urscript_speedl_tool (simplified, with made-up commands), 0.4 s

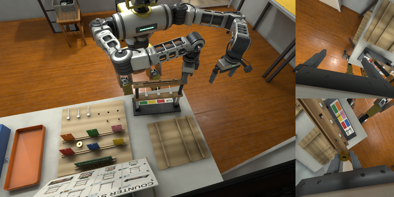R 198 626 555, 1 100 -1, 18 1 98, 32. L 395 644 578, 0 100 0, -92 0 -39, 110. Base. Camera 898, 2 83 56, 100 -3 0

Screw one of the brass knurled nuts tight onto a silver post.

right: speedl(in_tool([0.001, -0.001, 0.000, 0.00, 0.00, -0.33]), a=5)
right: rq_move(181)
left: speedl(in_tool([0.000, 0.000, 0.000, 0.00, 0.00, 0.00]), a=5)
left: rq_move(0)
set_base([0.000, 0.000, 0.000])
